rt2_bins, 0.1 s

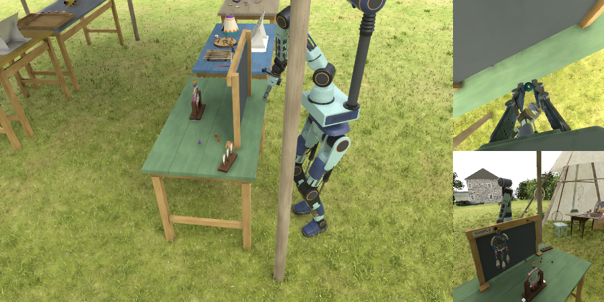R 216 -373 175, 27 -20 -94, -60 -80 0, 21. Base. Camera 1008 1543 1360, -20 -76 -62, -96 29 -5

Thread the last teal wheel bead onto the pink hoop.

0 128 128 128 128 128 128 227 124 134 124
